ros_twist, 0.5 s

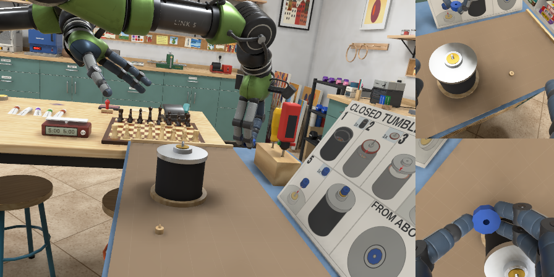R 697 -86 170, 0 0 -100, -72 -69 0, 20, tips 0 -19 145, 12 18 147, -12 18 147. L 437 -18 254, 67 -44 -60, -55 -83 0, 126, tips 0 75 146, 12 -74 147, -12 -74 147. Camera 385 -754 354, 30 92 -26, 95 -28 11

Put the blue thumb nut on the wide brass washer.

right_twist: {linear: {x: -0.125, y: 0.062, z: 0.005}, angular: {x: -0.01, y: 0.00, z: 0.69}}
right_gripper: {position: 0.005}
right_thumb: {thumb_x: 0.000, thumb_y: 0.000, thumb_z: 0.000}
right_index: {index_x: 0.000, index_y: 0.000, index_z: 0.000}
right_middle: {middle_x: 0.000, middle_y: 0.000, middle_z: 0.000}
left_twist: {linear: {x: -0.001, y: 0.000, z: 0.000}, angular: {x: 0.00, y: 0.00, z: 0.00}}
left_gripper: {position: 0.126}
left_thumb: {thumb_x: 0.000, thumb_y: 0.000, thumb_z: 0.000}
left_index: {index_x: 0.000, index_y: 0.000, index_z: 0.000}
left_middle: {middle_x: 0.000, middle_y: 0.000, middle_z: 0.000}
